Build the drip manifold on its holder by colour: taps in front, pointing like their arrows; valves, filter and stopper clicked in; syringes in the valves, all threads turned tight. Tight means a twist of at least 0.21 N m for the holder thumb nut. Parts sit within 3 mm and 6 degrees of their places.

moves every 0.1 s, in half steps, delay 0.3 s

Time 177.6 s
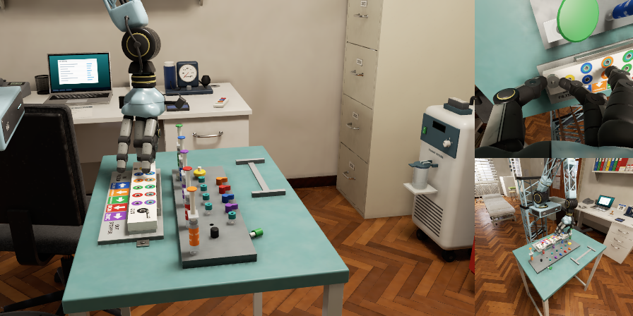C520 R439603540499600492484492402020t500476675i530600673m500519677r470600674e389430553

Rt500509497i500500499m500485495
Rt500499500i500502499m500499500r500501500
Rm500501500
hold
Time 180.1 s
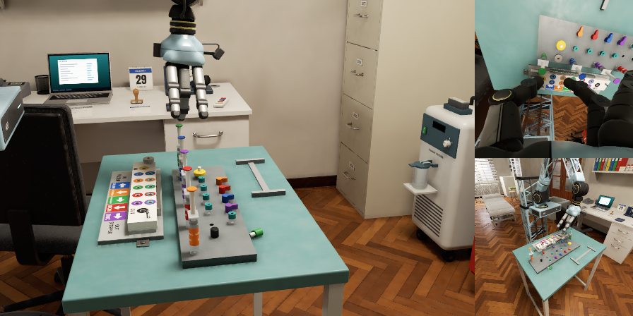C520 R464571530490599490533493406038t500468676i530625657m500529678r470625657e383425543

R509596496
R500592500
R498578501
R498552501
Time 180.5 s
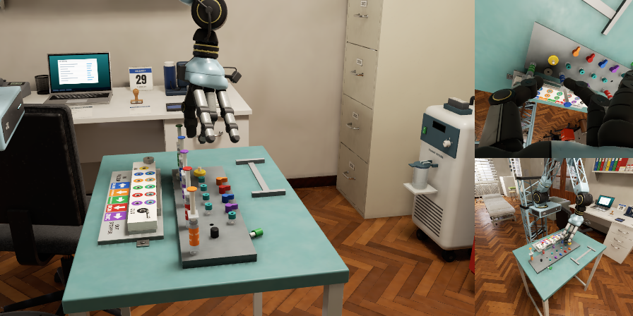C520 R473586527487598487550495414038t500468676i530625657m500529678r470624658e400435546

R498528501
hold
R500502500500500500500
R500500500
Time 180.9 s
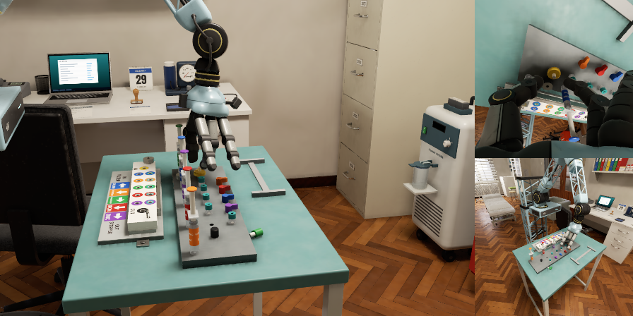C520 R473600527487598486550495414038t500468676i530625657m500529678r470624658e410442548

hold
hold
R500500500
hold
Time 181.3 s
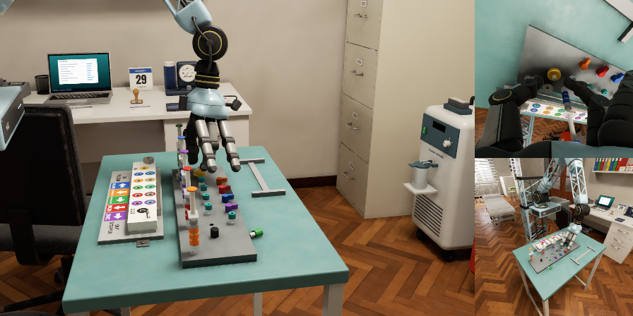C520 R473601527487598486550495414038t500468676i530625657m500529678r470624658e411443548

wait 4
R500502500
hold
hold
hold
R502502499
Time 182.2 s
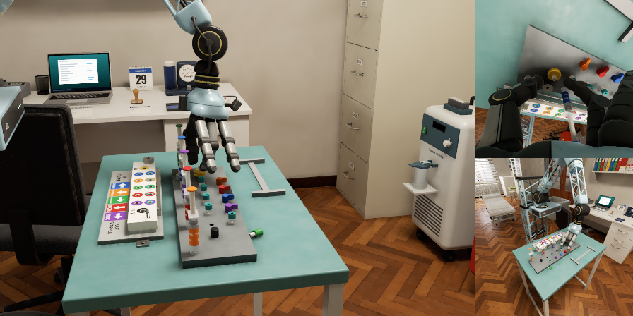C520 R473601527487598486550495414038t500468676i530625657m500529678r470624658e411443548

R501508497
R501516497
R501522497
R502520499
R500516500t500501500m500499500r500501499
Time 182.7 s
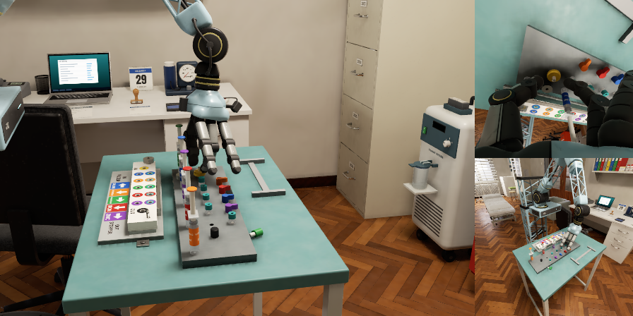C520 R473602527487598486550495414038t500468676i530625657m500529678r470624658e411444548

Rt500505500m500496500
R499504498
Rt500505500m500496500
R500500500t500505500m500496500
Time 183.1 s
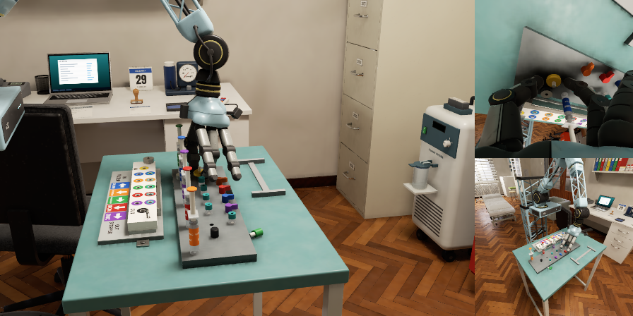C520 R474606527487598486550495414036t500469676i530625657m500528678r470623658e414446549

Rt500505500m500496500
Rt500501500m500499500
Rt500502499i500499501m500496499r500501499
R500498500i500495504m500495498r500497502
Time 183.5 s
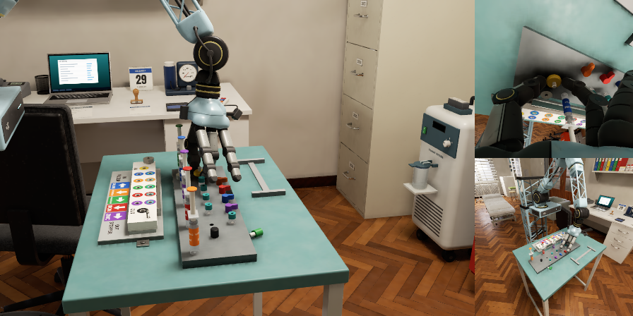C520 R474606527487598486550495414027t500474676i530625657m500524678r470623659e414446549

R500488500t500504499i500493506m500494498r500495504
R499474498i500494505r500496503
R499444498i500493506r500499501
R500414500e449456485
R499394503r500502498e438450483
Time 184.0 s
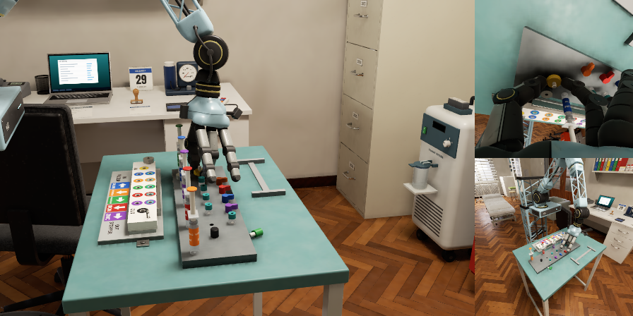C520 R474605527487598486550495414026t500475676i530620661m500523678r470616665e413445549

R496392501498504501500i500500499r500501499e434454484
R485402501498520501500e438460489
R471416502501538502500i500501499r500497502
R453446505501560502500i500495504
